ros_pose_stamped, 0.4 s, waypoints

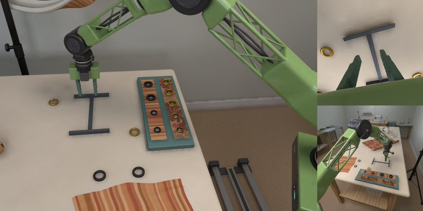R 1016 3 56, -1 0 -100, -88 -47 1, 52. Base. Camera 436 830 784, 24 -74 -62, -94 -34 4
pose: {position: {x: 1.0157, y: 0.0026, z: 0.0560}, orientation: {x: 0.856, y: -0.517, z: -0.003, w: 0.002}}
gripper: {position: 0.0515}
base: {forward: 0.0000, left: 0.0000, turn_left: 0.000}

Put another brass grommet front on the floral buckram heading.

pose: {position: {x: 1.1593, y: 0.0493, z: 0.0386}, orientation: {x: 0.856, y: -0.517, z: 0.000, w: -0.001}}
base: {forward: 0.0000, left: 0.0001, turn_left: 0.000}
